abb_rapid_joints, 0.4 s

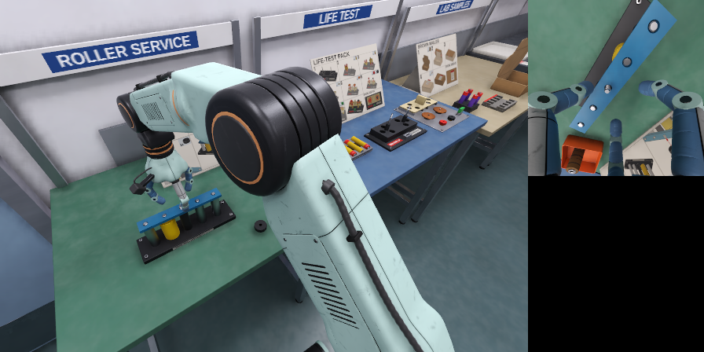R joints -12 26 76 -2 69 8, 531 111 123, -3 -1 -100, 100 8 -3, 67, tips 0 -41 147, 36 21 146, -36 21 146. Torso joints 201. Base. Camera 46 164 605, 61 -41 -68, -56 -83 0
MoveAbsJ [-12.0,26.4,76.2,-2.4,69.0,8.0], vmax, fine, tool0;
g_MoveTo 66.8;
Set_thumb [0.0,-41.0,146.5];
Set_index [35.9,20.9,146.4];
Set_middle [-36.1,20.8,146.5];
Set_torso [201.2];
Set_base [0.0,0.0,0.0];

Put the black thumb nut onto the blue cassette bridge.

MoveAbsJ [-7.4,18.0,87.1,-2.1,66.1,-12.3], vmax, fine, tool0;
g_MoveTo 53.9;
Set_thumb [0.0,-34.4,145.6];
Set_index [28.0,16.8,145.5];
Set_middle [-28.2,15.8,145.5];
